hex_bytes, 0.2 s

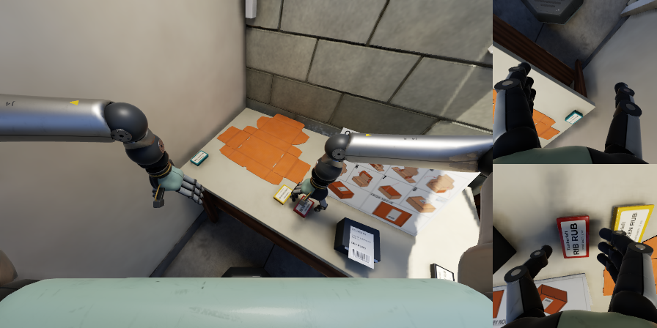R 251 637 299, 1 100 -1, -75 1 66, 74, tips 0 -46 145, 23 45 147, 0 45 147, -23 45 147. L -232 512 264, 1 100 -1, -100 1 -2, 126, tips 0 76 145, 23 -74 147, 0 -74 147, -23 -74 147. Base. Head 0 52. Camera 1494, 0 79 62, 100 0 0

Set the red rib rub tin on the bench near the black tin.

7F280A92C7F97F17ED9008008358008007A68008007A68008007A68007FB802802800800800000800800800800800800800800800800800800800800800800800
